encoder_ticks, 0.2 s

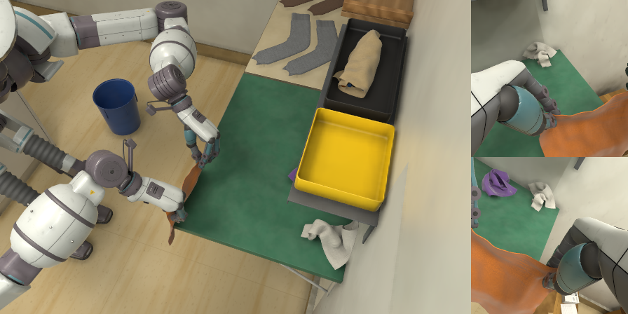R joints 116 50 -72 122 54 -85 71, 730 -126 925, 5 7 -100, 100 -1 5, 0, tips 19 48 154, 26 62 154, 5 61 155. L joints 111 47 -68 120 55 -73 76, 741 51 932, 5 -35 -94, -100 1 -5, 0, tips 21 -53 153, 34 -64 155, 5 -60 154. Torso joints 285. Base. Camera 1062 -535 1918, -19 53 -83, 95 32 -1
3368,2621,1229,3438,2659,1086,2850,0,19,48,154,26,62,154,5,61,155,3311,2586,1280,3414,2675,1213,2918,0,21,-53,153,34,-64,155,5,-60,154,285,0,0,2048

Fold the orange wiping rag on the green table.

3362,2609,1229,3400,2664,1098,2829,0,25,77,142,29,44,147,7,52,149,3308,2571,1279,3373,2685,1222,2893,0,24,-79,141,29,-46,147,7,-52,150,285,0,0,2048
